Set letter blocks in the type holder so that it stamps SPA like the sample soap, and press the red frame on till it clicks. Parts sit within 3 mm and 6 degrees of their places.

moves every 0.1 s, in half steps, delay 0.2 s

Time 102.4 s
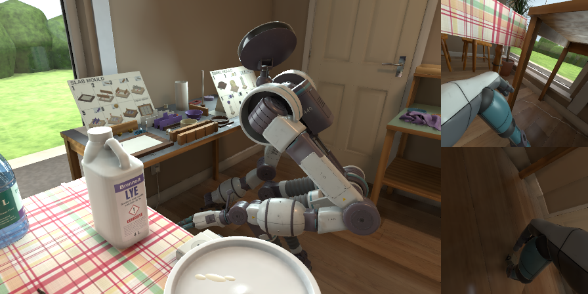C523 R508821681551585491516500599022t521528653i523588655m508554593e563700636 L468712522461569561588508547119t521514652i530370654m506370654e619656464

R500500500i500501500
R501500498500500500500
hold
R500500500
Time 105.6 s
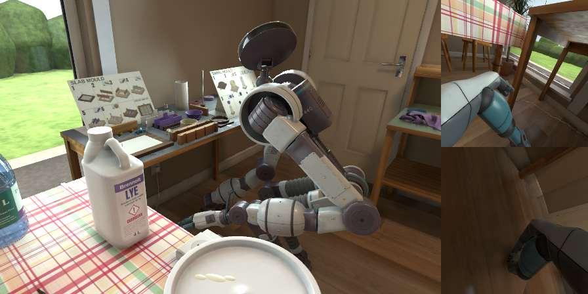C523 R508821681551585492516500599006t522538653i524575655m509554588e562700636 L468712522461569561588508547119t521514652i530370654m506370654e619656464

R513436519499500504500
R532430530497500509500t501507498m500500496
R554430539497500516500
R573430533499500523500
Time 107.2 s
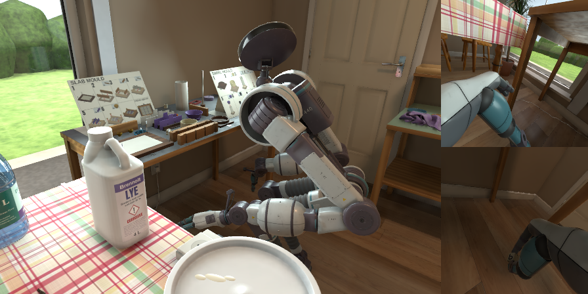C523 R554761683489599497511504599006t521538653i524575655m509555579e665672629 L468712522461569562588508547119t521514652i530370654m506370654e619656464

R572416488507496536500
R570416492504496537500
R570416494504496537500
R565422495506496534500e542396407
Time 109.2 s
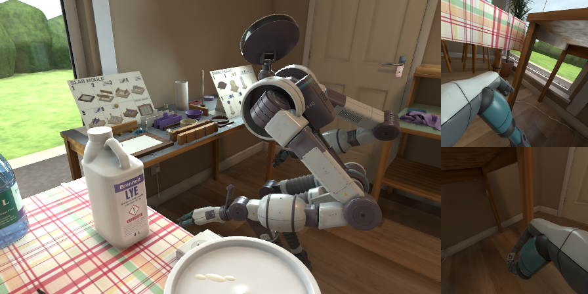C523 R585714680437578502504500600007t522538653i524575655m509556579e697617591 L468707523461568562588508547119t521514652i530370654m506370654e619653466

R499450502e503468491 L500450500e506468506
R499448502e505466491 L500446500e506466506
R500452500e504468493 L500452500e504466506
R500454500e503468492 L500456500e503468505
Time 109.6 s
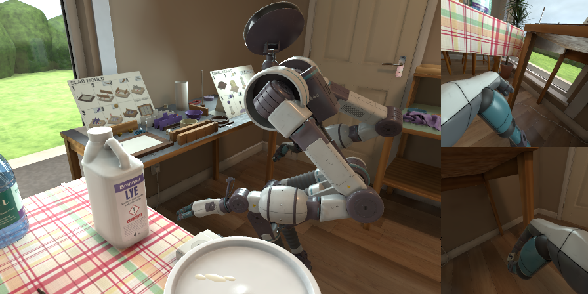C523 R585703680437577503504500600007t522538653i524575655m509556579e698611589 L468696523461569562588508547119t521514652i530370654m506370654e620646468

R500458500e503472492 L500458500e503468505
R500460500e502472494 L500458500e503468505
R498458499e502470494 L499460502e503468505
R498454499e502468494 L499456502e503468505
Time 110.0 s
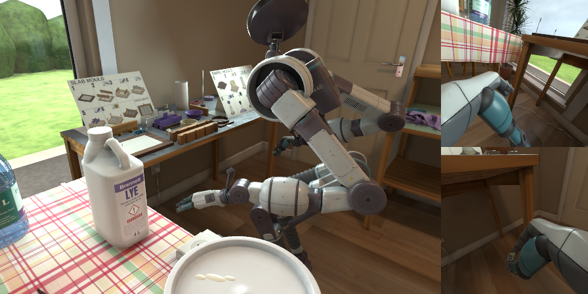C523 R585693680437577503504500600007t522538653i524575655m509556579e699604587 L468686523461569561588508547119t521514652i530370654m506370654e621639469

R500456500e502470494 L500458500e503468503
R500462500e502472494 L500460500501500503500e503468503
R500460500e502470494 L500458500e503470503
R500462500e501472496 L500462500500500500500e501472504
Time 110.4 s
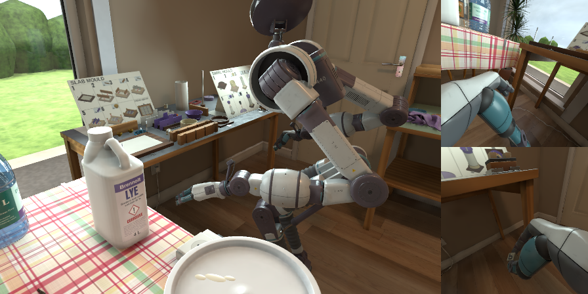C523 R585683680437577503504500600007t522538653i524575655m509556579e699597586 L468676523461568562588508547119t521514652i530370654m506370654e622632470

R499464502e501472496 L498464499e501472504
R499460502e502470494 L498460499e501468504
R500458500e500468494 L500458500e501466503
R500456500e502468494 L500456500e503466505
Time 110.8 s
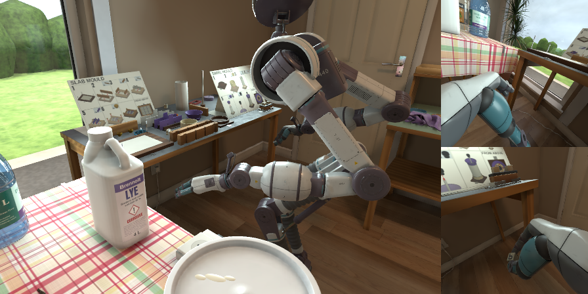C523 R584675680437577503504500600007t522538653i524575655m509556579e700591585 L467668523461568562588508547119t521514652i530370654m506370654e622626471

R500456500e500468494 L500458500e503468505
R500458500e500470494 L500460500e501468504
R500462500e499472496 L500460500e501468504
R497458501e501470496 L498456499e501468504
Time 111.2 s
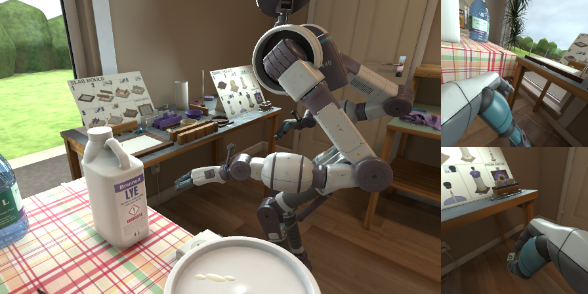C523 R585665680437577503504500600007t522538653i524575655m509556579e700584583 L468658523461568562588508547119t521514652i530370654m506370654e623618472

R499458502e500470494 L498458499e501468504
R500456500e500468494 L499456502e501466504
R498456499e500468494 L499454502e503466505
R498458499e500470494 L500456500e502466507
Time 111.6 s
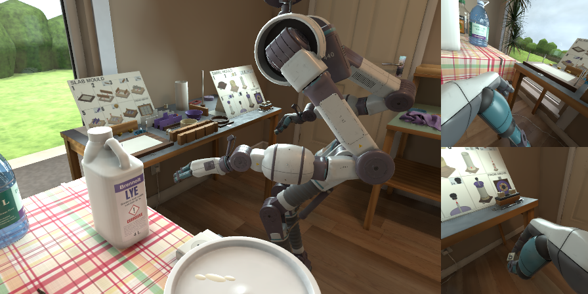C523 R584656680437577503504500600007t522538653i524575655m509556579e700577582 L467649523461568562588508547119t521514652i530370654m506370654e623611473

R500460500e500472494 L498460499e503466505
R499454502e501470492 L498454499e501466504
R499454502e500470494 L500454500e503464505
R500454500501500503500e501470492 L499454502499500502500e502464507
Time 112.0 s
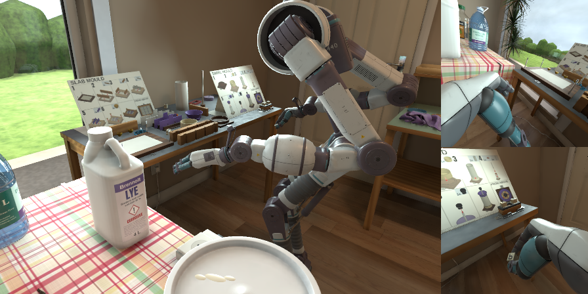C523 R584647680437577503504500600007t522538653i524575655m509556579e700571581 L467639523461568562588508547119t521514652i530370654m506370654e623604474

R498456499e501472492 L497454501e502466507
R498458499500500500500e500476494 L500456500e502468507
R500460500e501480492 L500460500e502470507
R502460501e501480492 L500460500e502472507
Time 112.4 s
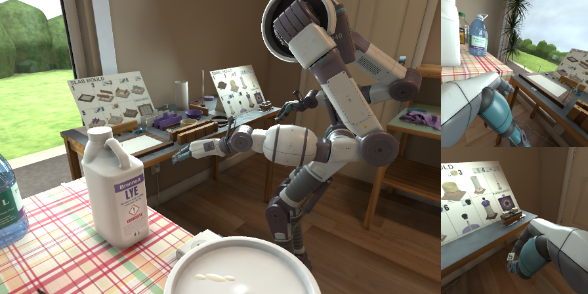C523 R584637680436577503504499600007t522538653i524575655m509556579e700565579 L467629523460568562588509547119t521514652i530370654m506370654e623596475

R499458502e501484492 L500458500e502472507
R500458500e499486489 L500460500e503474510
R503462499e500490487 L500462500e502476511
R503470499e500494487 L503470499e503478510
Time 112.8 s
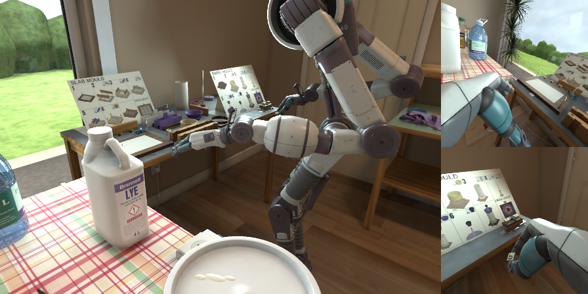C523 R584628680436577503504499600007t522538653i524575655m509556579e700560577 L467620523460568562588509547119t521514652i530370654m506370654e624590477

R503476499e499500489 L503478497e504484508
R505484497499500497500e498502489 L505486497499500497500e504492508
R505490497e496504488 L505494497e504498508
R504494499499500497500e495502490 L503498499499500497500e504498508
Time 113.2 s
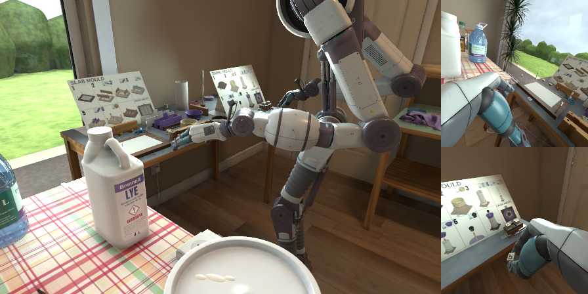C523 R584622680436577503504500600007t522538653i524575655m509556579e700559574 L467614523460568562588509547119t521514652i530370654m506370654e625585479

Re499502497 L500498500
L500498500
hold
hold
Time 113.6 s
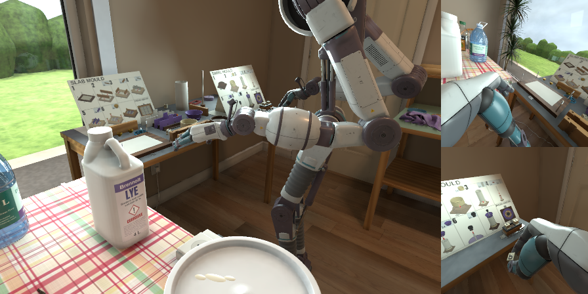C523 R585621680437578502504500600007t522538653i524575655m509556579e699560572 L468615522461569561588508547119t521514652i530370654m506370654e625585480

R486498504501500504500
R470498507499500508500
R453500509499500515500
R437500512500500519500
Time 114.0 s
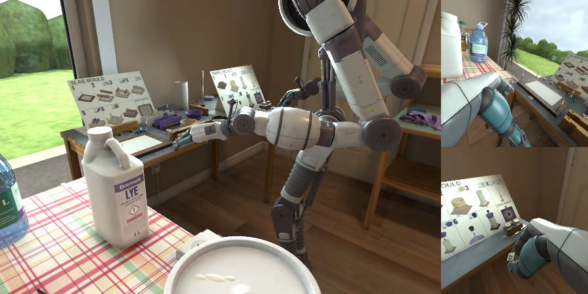C523 R583621680436577502504500600007t522538653i524575655m509556579e699560573 L468614522461569561588508547119t521514652i530370654m506370654e625584480

R427500515499500521500
R423500516497500522500
R423500516498500525500
R425500515499500523500
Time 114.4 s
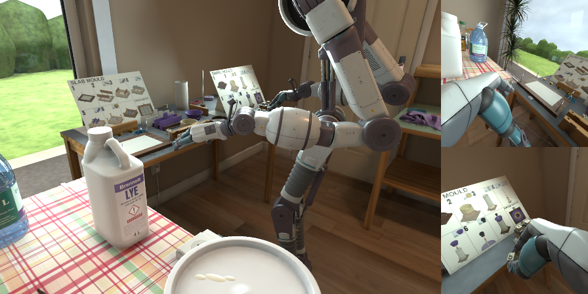C523 R569621683426567501503502600007t522538653i524575655m509556579e692569576 L468614522461569561588508547119t521514652i530370654m506370654e625585480

R432506513498502518500
R443510512499502516500
R458516507501500511500e473522516
R469520504500500506500
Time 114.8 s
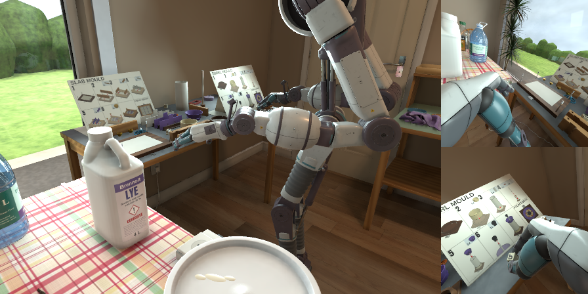C523 R554621685417556500503504600007t522538653i524575655m509556579e681578580 L468614522461569561588508547119t521514652i530370654m506370654e625585480

R477522505
R482522504
R484524503500500500500
R486520504
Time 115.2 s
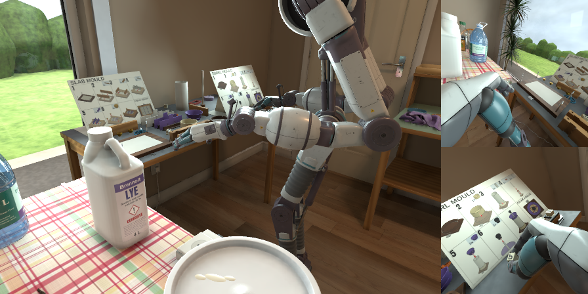C523 R547625687414551500503505600007t522538653i524575655m509556579e676583583 L468614522461569561588508547119t521514652i530370654m506370654e625585480

R493512502
hold
hold
hold
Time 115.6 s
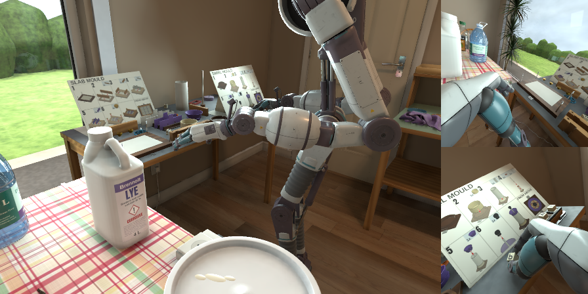C523 R544630687414551500503505600007t522538653i524575655m509556579e673585583 L468614522461569561588508547119t521514652i530370654m506370654e625585480

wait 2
R500504500
R500508500
R500508500
R500508500
R500510500
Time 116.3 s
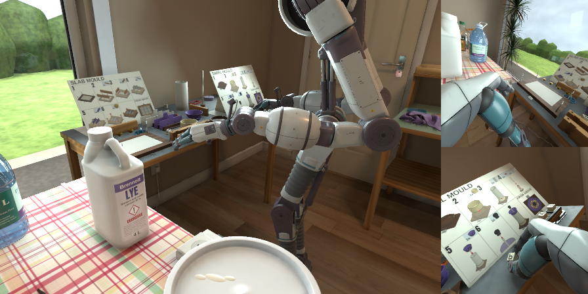C523 R544630687414551500503505600007t522538653i524575655m509556579e673585583 L468614522461569561588508547119t521514652i530370654m506370654e625585480

R499510502
R499508502
R500510500t500507498
R500500500
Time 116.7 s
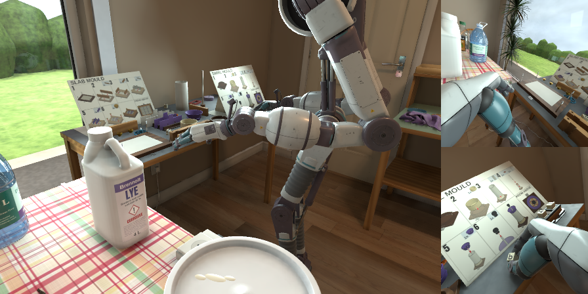C523 R544632687414551500503505600007t522538653i524575655m509556579e672585584 L468614522461569561588508547119t521514652i530370654m506370654e625585480

hold
hold
hold
hold
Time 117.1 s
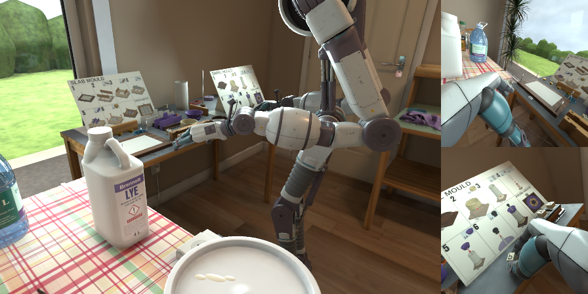C523 R544633687414551500503505600007t522538653i524575655m509556579e672585584 L468614522461569561588508547119t521514652i530370654m506370654e625585480

hold
Rt499506499i501495499 Lm500501500
Li497500500m500518500
Ri501494498 Li495500500m501556481
R500500500 Li493500499m502565457
Lm502548444
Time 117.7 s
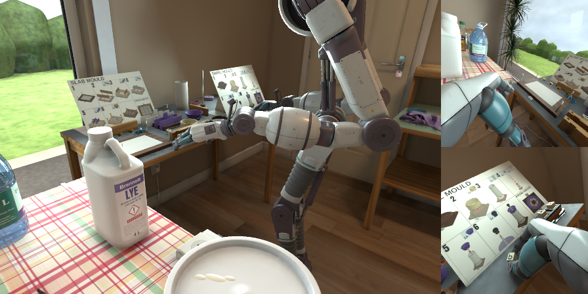C523 R544632687414551500503505600007t522538653i524576655m509556579e672585584 L468614522461569561588508547119t521514652i529370654m506375655e625585480

Lm502519461
Li499500500
Lm500501494
hold
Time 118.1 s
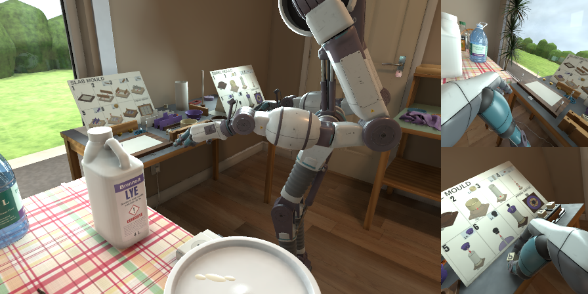C523 R544632687414551500503505600007t522538653i524575655m509556579e672585584 L468614522461569561588508547086t521514652i522370653m508444599e625585480

Rt500505499i501495499
Rt500502500i500498500m500499501 Lt500499501i499508502
Rt500501500i500499500m500500501 L493490496t500495501i500511502e490500480
Rt500499500i500500499m500501500 L484478490t500492501i500513501e475500456
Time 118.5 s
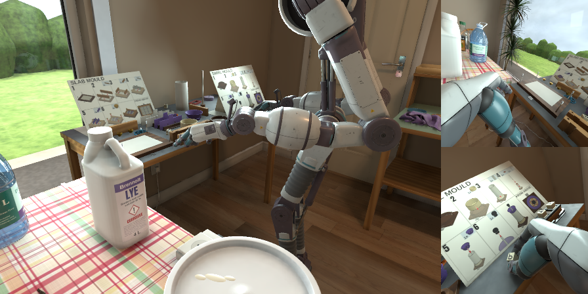C523 R544632687414551500503505600007t522538653i524576655m509556579e672585584 L468614522461569561588508547085t521514652i522371653m508445593e625585480

Rm500501499 L472464488501498498500t500490501i500511500e459502435
Rt500499500i500501500 L461450489501498496500t500489501i500510500e438506426
L448436493500498494500i500509500e410508410
R500498500t500497500i500503500 L437432498501498492500t500494499i500510500e387510417
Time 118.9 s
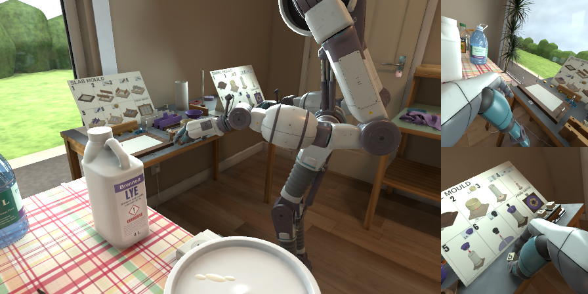C523 R544632687414551500503505600010t522537653i524577654m509557579e672585584 L464608520461569561588507548066t522503655i522388655m508445593e620585472

Rt500493500i499508500m500498503 L429428503499496491500t500493500i500510500e379522457
Rt499491500i498511500m500500505 L429432510497494490500t500491500i500511500e379532497
R499490502t500493500m500500507 L431430517498488489500t499490500i500511500e378540528
R496470501m500500507 L435428518499484489500t500490500i500505500e378538549
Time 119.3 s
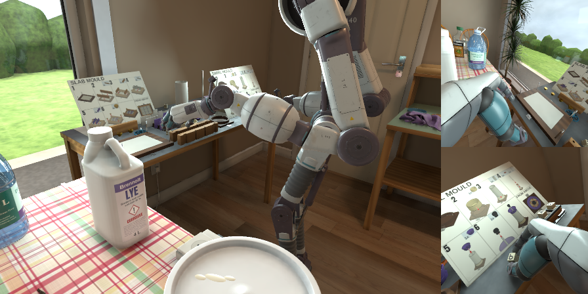C523 R544632687414551501503505600017t522532653i523583655m509555580e672585583 L450593520464571560587502550051t522494654i522401655m508445593e598588457

R487452500500498500500m500500507 L444422521497478495500t500490500i500505500e386534567
R479440499501494498500m500500503 L456420523494474498500t500490500
R463426502499492496500m500500503 L467424523494474500500t500490500
R448416504498490493500e502508570 L476432519495478503500t500492499i501510499m500500499
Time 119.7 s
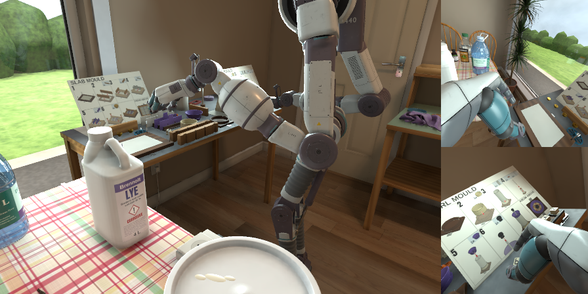C523 R542625687414551500502505600025t521527653i522589655m509555589e672585583 L437578524460574554579498562034t521481654i522409655m508446592e573596466

R438416502499488491500e516500615 L480452514496486501500t500500499i500501500m500500501
R434418503501486492500m500499502e504502626 L485470508498492499500t500499500i500498500m500500501
R432418502501484490500e479510613 L490486503
R430418502501484490500e461512609
